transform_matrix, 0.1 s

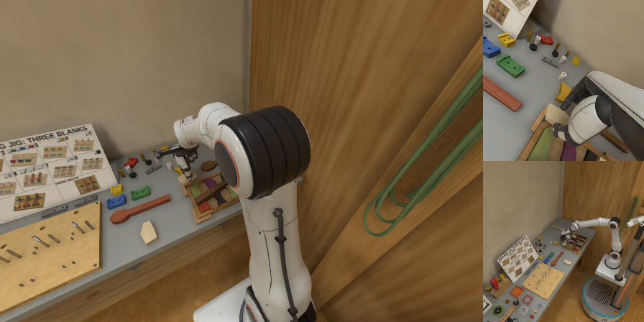R 647 49 79, -11 0 -99, 99 9 -11, 20, tips 22 39 176, 21 95 178, 9 64 89, -14 60 79, -31 59 72. Base. Camera 15 116 672, 66 -36 -66, -48 -88 0
matrix: -0.094 0.990 -0.108 0.647 0.996 0.094 -0.001 0.049 0.009 -0.108 -0.994 0.079; gripper: 0.020; thumb: 0.022 0.039 0.176; index: 0.021 0.095 0.178; middle: 0.009 0.064 0.089; ring: -0.014 0.060 0.079; little: -0.031 0.059 0.072
base: 0.000 0.000 0.000

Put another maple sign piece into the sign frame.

matrix: 0.121 0.984 -0.131 0.629 0.993 -0.121 0.009 0.031 -0.007 -0.131 -0.991 0.079; gripper: 0.004; thumb: 0.022 0.049 0.174; index: 0.023 0.086 0.176; ring: -0.014 0.061 0.079; little: -0.030 0.059 0.072
